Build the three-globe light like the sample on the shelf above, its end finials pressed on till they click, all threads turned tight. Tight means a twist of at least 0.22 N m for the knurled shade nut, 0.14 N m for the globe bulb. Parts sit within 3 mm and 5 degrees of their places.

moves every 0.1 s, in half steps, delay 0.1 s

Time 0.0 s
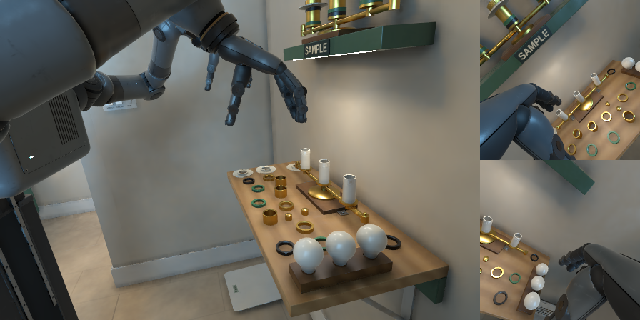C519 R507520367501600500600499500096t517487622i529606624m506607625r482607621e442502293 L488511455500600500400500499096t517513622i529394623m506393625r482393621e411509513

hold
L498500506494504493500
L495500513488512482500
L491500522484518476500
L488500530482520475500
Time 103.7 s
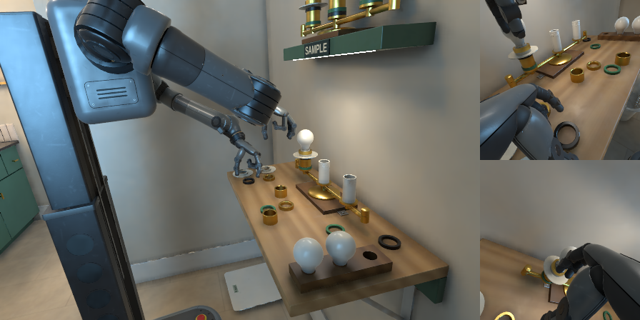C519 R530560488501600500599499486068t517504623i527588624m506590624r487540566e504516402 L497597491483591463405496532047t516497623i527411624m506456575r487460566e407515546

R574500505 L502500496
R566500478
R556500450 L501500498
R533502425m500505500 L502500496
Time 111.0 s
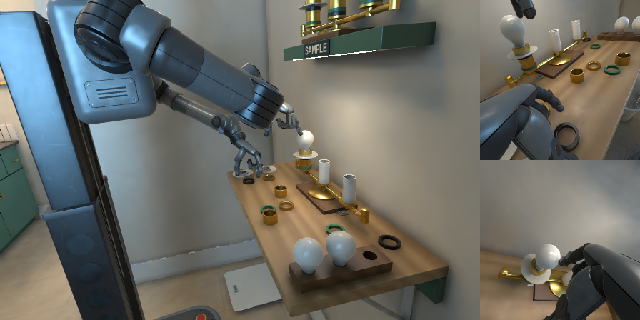C519 R531556474501600500595499469070t517488622i529605624m506544577r487540567e505519392 L497597490483591463405496532047t516497623i527411624m506456575r487460566e407516546

Rt500499500
Rm500500499
Rt500502501i500499500
R501496487503502499500t500512502i500494501
R502490470507506499500i499489501
R503498447510506498500t499510501i499491500
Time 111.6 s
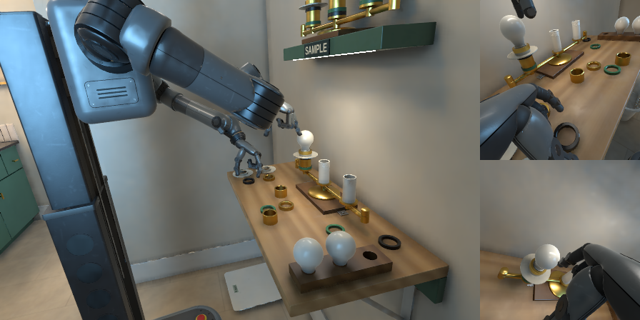C519 R531555473501600502595499468060t517494624i528597626m506544575r487540567e505520389 L497597490483591463405496532047t516497623i527411624m506456575r487460566e407516546

R506514424510506498500i499494499
R508526412510506498500t500503500i500501499e493516404
R508534408510506496500t500503499i500499498e487512397
R508540408510508496500t500502500i500499500e476510397
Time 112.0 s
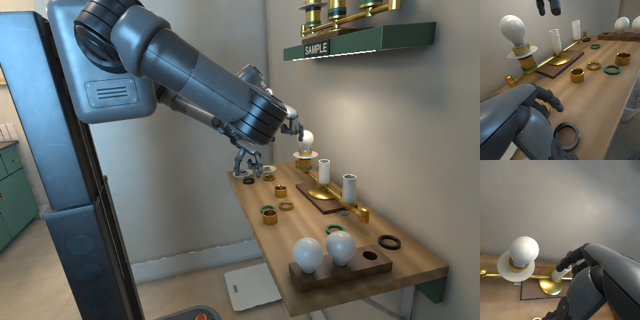C519 R532559456504599510593500464050t517501624i528591625m506544575r487540567e503524368 L497597490483591463405496532047t516497623i527411624m506456575r487460566e407516546

R509544411510508498500t500509500i499491500m500500497r500500498e470504401
R510544413510506498500t500503500i500497500m500500499r500501500e467496404
R511546411510506498500t500500499i500501499m500500501r500500501e461490406
R513546412510508498500m500500502r500500501e459484411
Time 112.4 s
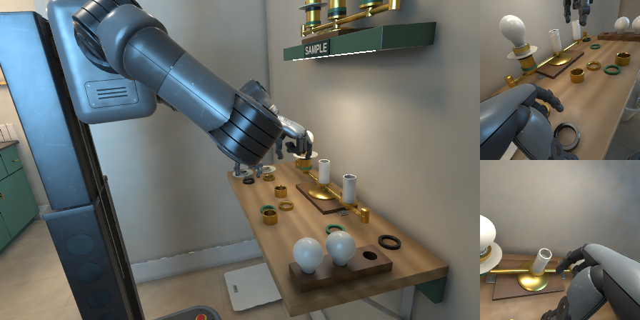C519 R534568437507598517591500459041t517507624i527585625m506544573r487541566e495523346 L497597490483591463405496532047t516497623i527411624m506456575r487460566e407516546

R515548413510508496500e457480417
R518550414510506496500e458476424
R519552417510506498500e459472433
R521552418510508498500e462472445
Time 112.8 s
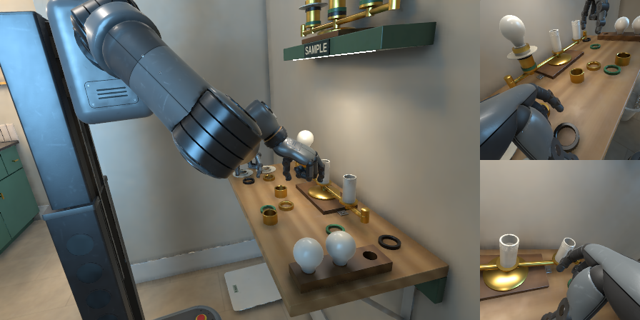C519 R538579417511596524589501455046t517504623i527589624m506544575r487540567e486518329 L497597490483591463405496532047t516497623i527411624m506456575r487460566e407516546

R527554420510508496500e465474453
R532552429510506496500
R536548439510506498500
R538542455510508498500
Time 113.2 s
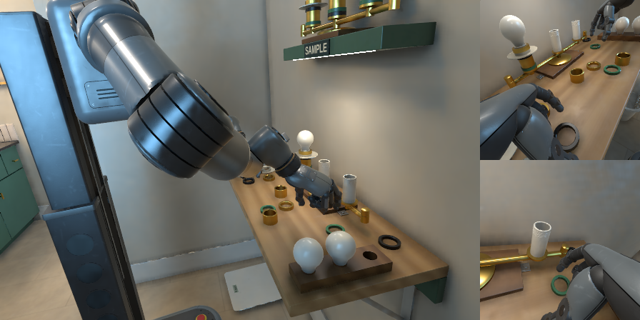C519 R543589403514594530587503451047t517504623i527590624m506544575r487540567e480514323 L497597490483591463405496532047t516497623i527411624m506456575r487460566e407516546

R538530477510508496500
R526518494508504497500
hold
hold
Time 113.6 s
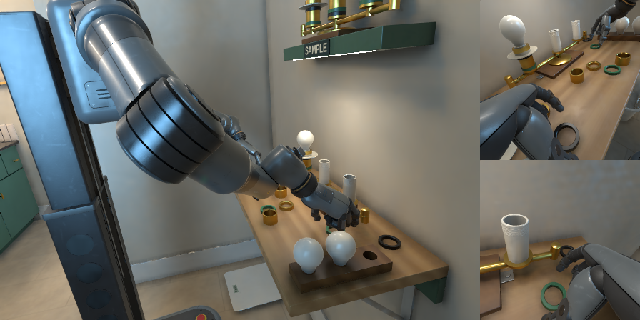C519 R551596396518592536585505447047t517504623i527590624m506544575r487540567e478515322 L497597490483592463405496532047t516497623i527411624m506456575r487460566e407516546

hold
R498502499i500499499 L500502500
R498518499t501504495i500495493 L503520499t501496495i500505493
R498534499t501504493e500514511 L503536499t501495493
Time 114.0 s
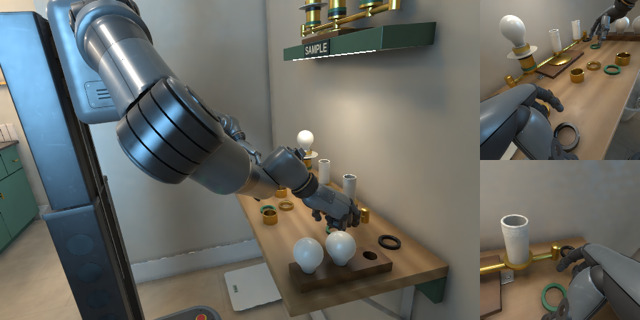C519 R551597396518591536585504447046t517504623i527589624m506544575r487540567e478516323 L497598490483592463405496532047t516496623i527411624m506456575r487460566e407517545

R498536499t500504493i500496493e500516511 L501536498i500504493
R500530500t500504493i500496493e498516510 L500530500t500496493i500504493
R498522499t500505493i500495493e499512508 L500522500t500496493i500505493
R501518498t500506494i500495494 L500522500t499494493i500505493
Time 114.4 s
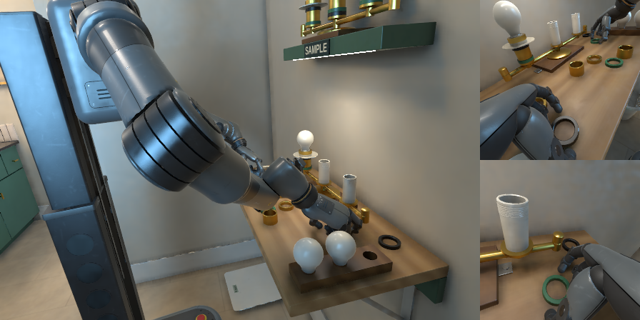C519 R551603397518591537585505447037t518509614i527581614m506544575r487540567e478519325 L497605490483591463405495532037t519491614i527419614m506456575r487460566e409519543

R503516499t499506495i500495496 L502518501t498494495i500504496
Rt499506497i500495498 L503514499t497494498i499504499
R503508497t498505499 Lt497494499i499505500
Rt499502500i500500501 Lt497495500i499505500
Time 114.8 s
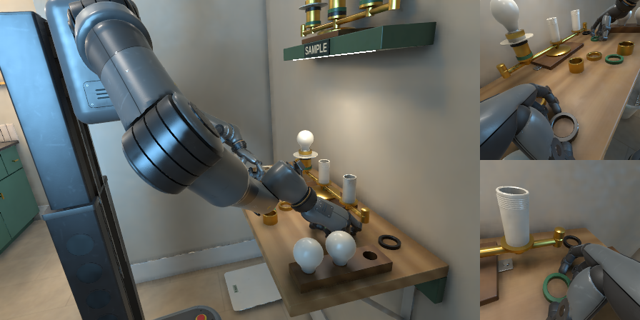C519 R550605397518591537585504447028t519515608i527576609m506544575r487540567e478520325 L498606490483591463405495532029t520485608i527424609m506456575r487460566e409520543

R501506498t499502500i500498500m500500499r500500499 Lt498499500i500501500
Rt500504500i500497500m500500497r500500497 L499508502t499497500i500502499m500500498r500500498
R501498498 L499500502t499496500i500503499m500500497r500500497
R501490498i500496499m500500497r500500497 L500490500500498500500i500504499
